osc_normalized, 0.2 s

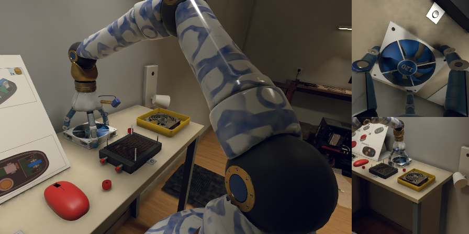R 551 -246 19, 0 -1 -100, 15 99 -1, 133, tips 0 -73 148, 66 37 148, -65 36 148. Base. Camera 132 204 342, 25 -89 -38, -94 -31 11

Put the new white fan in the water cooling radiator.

[0.001, -0.001, 0.035, 0.000, 0.000, 0.000, -0.66, 0.000, 0.000, 0.000, 0.000, 0.000, 0.000, -0.002, 0.006, -0.005, 0.000, 0.000, 0.000]
